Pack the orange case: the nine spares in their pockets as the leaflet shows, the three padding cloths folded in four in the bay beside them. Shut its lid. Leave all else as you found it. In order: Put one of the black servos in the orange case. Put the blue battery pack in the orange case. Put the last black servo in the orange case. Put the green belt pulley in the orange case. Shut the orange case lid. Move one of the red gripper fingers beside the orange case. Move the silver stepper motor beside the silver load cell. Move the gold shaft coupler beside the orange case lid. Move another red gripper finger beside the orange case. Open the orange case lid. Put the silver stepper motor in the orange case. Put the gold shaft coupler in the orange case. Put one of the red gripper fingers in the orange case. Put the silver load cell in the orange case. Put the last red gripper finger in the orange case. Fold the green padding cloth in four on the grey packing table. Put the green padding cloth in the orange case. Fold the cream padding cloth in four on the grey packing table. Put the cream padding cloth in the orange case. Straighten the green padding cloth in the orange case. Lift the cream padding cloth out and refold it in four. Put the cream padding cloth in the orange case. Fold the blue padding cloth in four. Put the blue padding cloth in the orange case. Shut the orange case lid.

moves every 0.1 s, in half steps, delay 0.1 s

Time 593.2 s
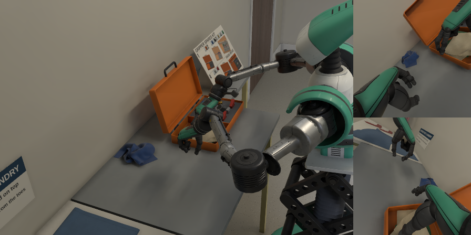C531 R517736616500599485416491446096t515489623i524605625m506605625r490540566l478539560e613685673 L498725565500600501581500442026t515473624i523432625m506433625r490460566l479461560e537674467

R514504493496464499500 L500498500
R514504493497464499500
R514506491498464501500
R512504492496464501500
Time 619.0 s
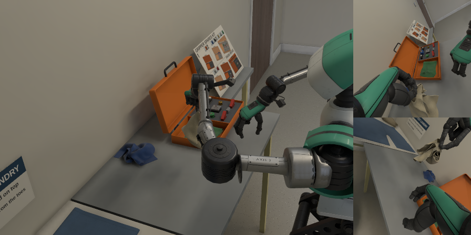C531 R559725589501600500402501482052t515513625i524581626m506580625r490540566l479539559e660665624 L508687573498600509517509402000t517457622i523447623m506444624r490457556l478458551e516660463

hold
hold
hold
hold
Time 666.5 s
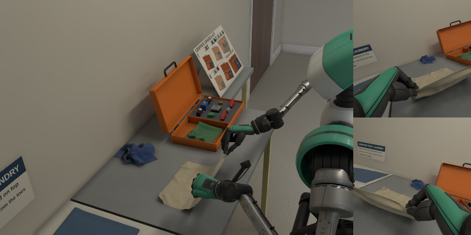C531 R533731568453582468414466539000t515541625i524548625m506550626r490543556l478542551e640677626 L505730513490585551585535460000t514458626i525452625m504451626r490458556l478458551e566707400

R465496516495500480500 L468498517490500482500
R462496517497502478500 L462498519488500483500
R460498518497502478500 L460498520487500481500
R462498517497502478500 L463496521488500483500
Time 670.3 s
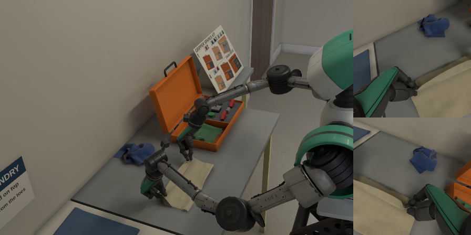C531 R496750586518587454416538540000t515541625i524549625m506550626r490543556l478542551e590676610 L469749531544589510584463460000t514458626i525451625m504451626r490458556l478458551e527704456

R498510501500498500500 L498510501t502480493
R496510501t501510496i499498499m500497497r500499502l500499501e494498494 L498510501t502488496i497502499m502503497r500501502l500501501
R494508502501500502500t500495499i501511502m501510499r500498505l501498505 L496508501501500502500t501505499i499490501m502491499r500502506l501501503
R495502504504500505500t500485500i500516500m501517500r500496507l500499506 L496504501502500506500t501516499i499482501m502482499r500503507l501502507
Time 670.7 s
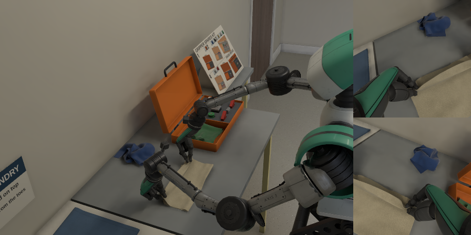C531 R496752586519587454416538539000t515541625i524549625m506551626r490543557l478541551e589677609 L469751531544589510584463460000t515457625i525450626m505449626r490458557l478459551e527704456

R496502501504500505500t500483500i500520500m500519500r500498507l501498507 L496502501503500508500t500519499i500483500m501482499r500501507l501501505
R496498501504498507500i499515499m500512500 L496500501503500508500t499516499i499487499
R494498502504498507500t500494500i500508499r500501503 L494498502503500508500t499507500i499495499m500495500r500499503l500500502
R494498502506500506500t500499500m500501500r500500502l500500501 L495498504503500508500t500502500
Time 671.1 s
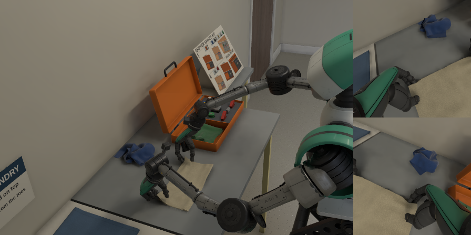C531 R495752586515589457414534539029t515525624i524569626m506569625r490540565l479539559e589676609 L467751532540591511585467460029t515475624i524431626m506431625r490460564l479460557e528705456

R494498502506500506500m500499500 L495496504503500508500l500500502
R496498501504500507500i500499500 L494498502501502508500t500499500m500501500
R495498504504500507500t500498500i500502500m500502500 L494498502501500508500t500502500i500498500m500498500l500501501
R492496503507500508500 L495498504503500509500
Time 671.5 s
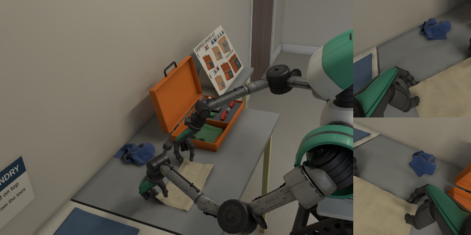C531 R493752587512591460413529540030t515524625i524569625m506569625r490540566l479539559e590676610 L466751532535593512587473458030t515476624i523431625m506431625r490459566l479460559e528705455

R491496503507498508500 L493498504503500509500
R489496504509498508500 L489498504502502512500
R487498505510498509500 L487498506500500513500
R485496505511500509500 L486498509501500515500
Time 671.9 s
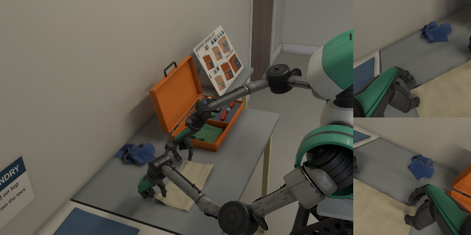C531 R491751588507594466411522541034t515522625i524571625m506571625r490540566l479539559e590675610 L464751533528595513588480458034t515478624i523429625m506429625r490459566l478461559e529706454

R487496505511500509500t500498500i500502500m500502500 L486494509503500514500t500502500i500497500m500498500e499496496
R485488505511500509500t500493500i500506500m500506500 L487488506501502515500t500506500i500493500m500494500
R487482505513498508500t500494500 L489480506501502515500i500494500
R489472504515498507500 L492472507499500515500
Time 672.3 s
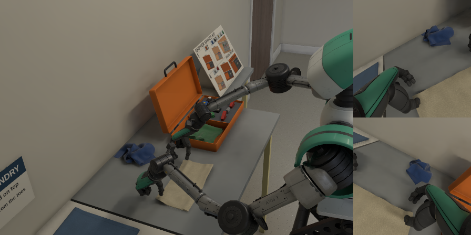C531 R488750590501596473410513542041t515519625i524575625m506575625r490540566l479539559e589674609 L461749535519597514590489457042t515481624i524425625m506425625r490459566l478461559e529705453

R491464503515498507500 L491466505498500513500
R492462503515500507500 L491464505498500513500
R492466503513500506500 L492468503498500511500
R494474500510500503500 L497474503499500509500
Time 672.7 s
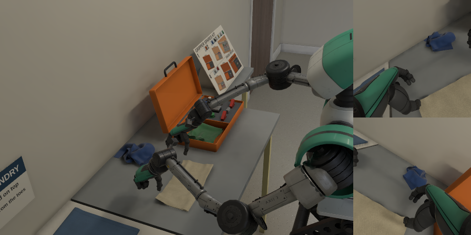C531 R486743591497599484409504542046t515516624i524577625m506577625r490540566l479539559e589671610 L459743536509599513590497457046t515484624i524423625m506423625r490459566l478461559e528704453

R498484501 L496482501
R500492500503500501500 L498492501501500502500
Re496490499
R500498500
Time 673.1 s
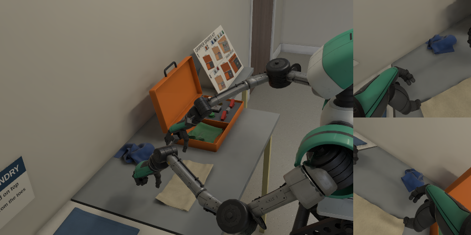C531 R485741591496599487409501542046t515516624i524577625m506577625r490540566l479539559e589669610 L458740536506599513590500457046t515484624i524423625m506423625r490459566l478461559e528703452

hold
L500498500
R499500498500498500500t500497500i500503500m500503500 L504498499500502500500t500503500i500497500m500497500
R501500497502494499500 L508498499498506501500
R504498492502488499500 L514498497499512503500
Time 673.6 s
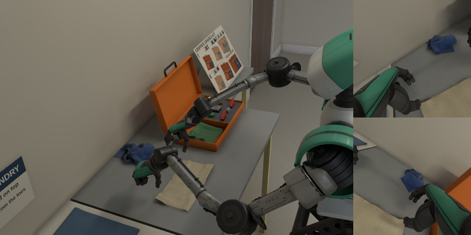C531 R485741591496599487409501541047t515516624i524578625m506578625r490540566l479539559e588668610 L458740536506599513590500457047t515484624i524422625m506422625r490459566l478461559e528704452

R506496487504482501500 L521496495499518503500
R509496482504476501500 L529496492497524503500
R511496477504470501500 L537496490497530503500
R511496477504466501500 L539496491497534503500
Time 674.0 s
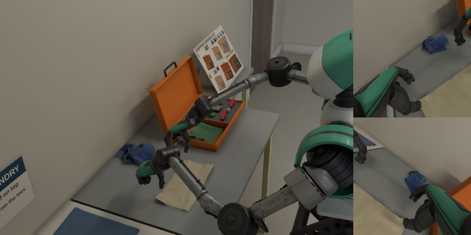C531 R486740589497599489405500531051t514514624i524580625m506580625r490540566l479539559e589668610 L462739535506599510585501447052t515486624i524420625m506420625r490459566l478461559e528704449

R511496475504466501500 L538496489497534503500
R511496477504466501500 L539496491497534503500
R511496477506466498500 L541496490497536503500
R511496477506466498500 L541494490498536505500
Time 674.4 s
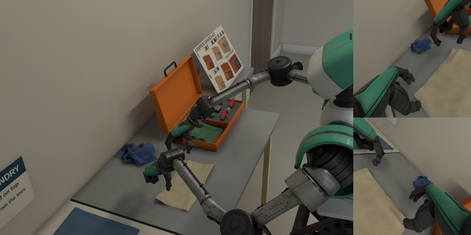C531 R488740584499600492400500507052t514514624i524580625m506580625r490540566l479539559e591668612 L470739533505600507570501428052t515486624i524420625m506420625r490459566l478461559e529704442

R511496475504466501500 L541494490497534503500
R511496477504466501500 L539496491495534504500
R513496476504466501500e500498500 L539496491495534504500e500490477
R512496475504466501500 L541496490497534503500
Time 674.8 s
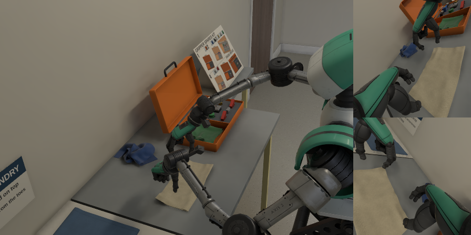C531 R490739580501600496401500483052t514514624i524580625m506580625r490540566l479539559e591669612 L477738531503600503550501414052t515486624i524420625m506420625r490459566l478461559e530704437

R511496475504466501500 L542496492497534503500
R512498473504466499500 L544498498499534503500
R512500473504466499500 L546500503498534501500
R511502471502466499500 L548502511498534501500
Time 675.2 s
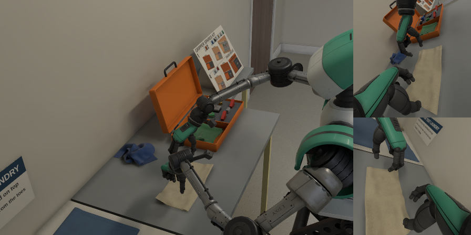C531 R492738575501600499408501461052t514514624i524580625m506580625r490540566l479539559e591669612 L486737530500600501528501404052t515486624i524420625m506420625r490459566l478461559e530703434

R510504469500466500500 L551504519498534501500
R510506467500466500500 L554506522500534500500
R509504465500464500500 L555506524500536500500
R509504465500464500500 L555506524500536500500
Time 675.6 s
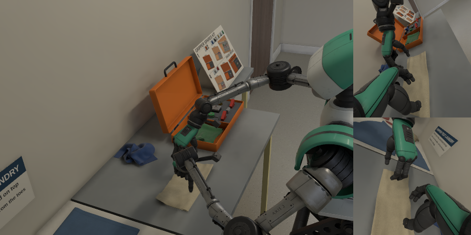C531 R494739568502600500420501440052t514514624i524580625m506580625r490540566l479539559e589673610 L496738533499600500505500400052t515486624i524420625m506420625r490459566l478461559e531703435

R509506465498466501500 L555506524499534498500
R510506467500466500500e483510482 L554506522499534498500
R510506467500466500500e483508481 L555506524500534500500
R510504467500468500500e483508481 L552506522500532500500
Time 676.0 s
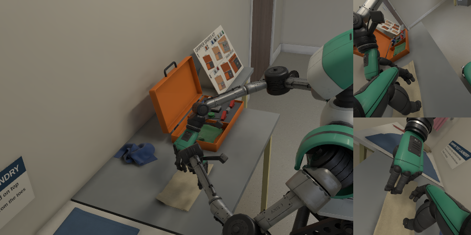C531 R496740561501600500437501422052t514514624i524580625m506580625r490540566l479539559e586676607 L507740537500600500480500402052t515486624i524420625m506420625r490459566l478461559e530705439

R509504471499472498500e485510480 L545504520502528499500
R507502478499478498500e486508484 L535504516499524498500
R505502484500484500500e490504489 L525502511500516500500
R503502490500490500500 L515502506500510500500
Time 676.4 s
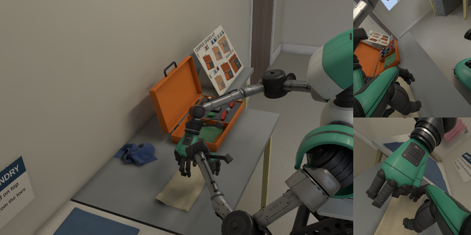C531 R498741556502600500454501411052t514514624i524580625m506580625r490540566l479539559e583677603 L516741542500600500461500408052t515486624i524420625m506420625r490459566l478461559e530706443

L507500502
hold
hold
R500500500
B505501500
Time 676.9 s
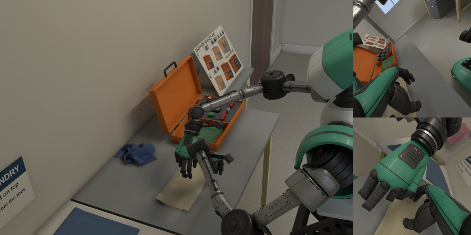C531 R498741554502600500458501409052t514514624i524580625m506580625r490540566l479539559e582678602 L518741542500600500457500410052t515486624i524420625m506420625r490459566l478461559e530706444

B513502501
B523503501
B528503501
B531504501
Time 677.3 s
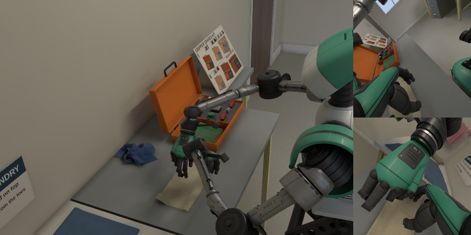C531 R492741556501600500458501409052t514514624i524580625m506580625r490540566l479539559e578678603 L513741544499600500457500410052t515486624i524420625m506420625r490459566l478461559e526706445

B528503501
B523503501
B514502500
hold
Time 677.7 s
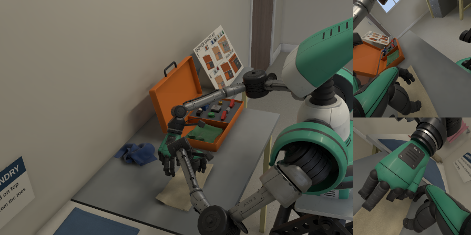C531 R481742559502600500459501409052t514514624i524580625m506580625r490540566l479539559e567678607 L501741547500600500457500410052t515486624i524420625m506420625r490459566l478461559e515706449

hold
hold
hold
hold
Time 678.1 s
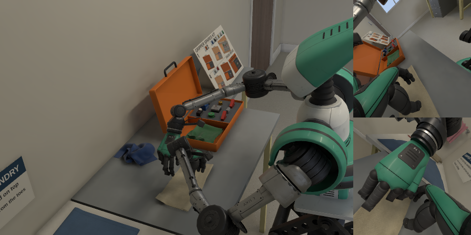C531 R481741559502600500458501409052t514514624i524580625m506580625r490540566l479539559e565678607 L502741547500600500457500410052t515486624i524420625m506420625r490459566l478461559e514706449

R498506501 L499506503
R500510500 L501510504
R503520501 L504520505
R501528502 L504526505
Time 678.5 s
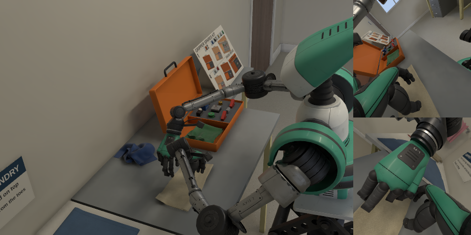C531 R481743559502600500458501409052t514514624i524580625m506580625r490540566l479539559e565678607 L501742548500600500457500410052t515486624i524420625m506420625r490459566l478461559e514707449

R501534502 L504532505
R498534501 L502532506501500497500
R501532502 L501530504
R501526502499500503500 L501526502502500499500
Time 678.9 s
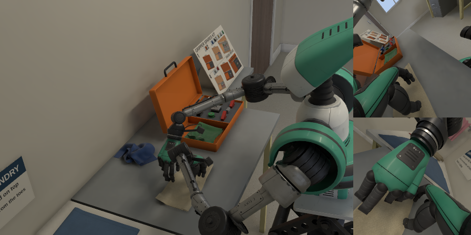C531 R481750560502600500458501409052t514514624i524580625m506580625r490540566l479539559e565682606 L502749549501600500457500410052t515486624i524420625m506420625r490459566l478461559e515709450

R501522502 L500520500
R500518500 L500516500
R499512498 L500512500
R500508500 L500508500
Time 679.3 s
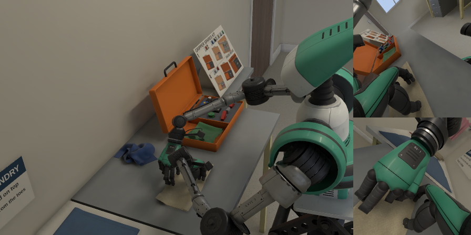C531 R481754560501600500458500409052t514514624i524580625m506580625r490540566l479539559e565684605 L502753549501600501457501410052t515486624i524420625m506420625r490459566l478461559e517710450

R500504500
hold
L502500499
hold
hold
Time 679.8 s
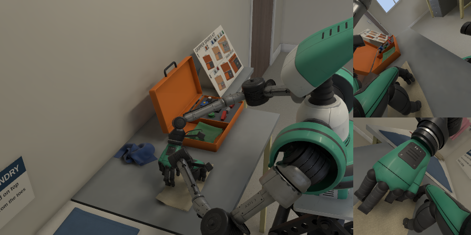C531 R481755560501600500458500409052t514514624i524580625m506580625r490540566l479539559e565685604 L502754549501600501457501410052t515486624i524420625m506420625r490459566l478461559e517710450

R500500500 L500500500
R500504500 L500504500
R500506500 L500506500
R502506499 L500506500
R500506500 L500506500
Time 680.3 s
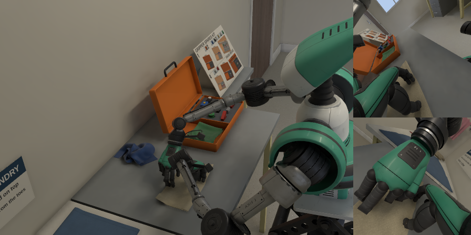C531 R481756560501600500458500409051t514514624i524580625m506580625r490540566l479539559e565686604 L502755549501600501457501410052t515486624i524420625m506420625r490459566l478461559e517711450

R501508502 L501506502
Rt501500500 L500508500
Rt501500500 L500508500
R500506500t501504500i500499500m500499500 L499508498t501496500i500501500m500501500
R499508498t501510499i499495499m500496499r500501498l500500499 L499508496t501489499i500505500m500504499r500500498l501500499
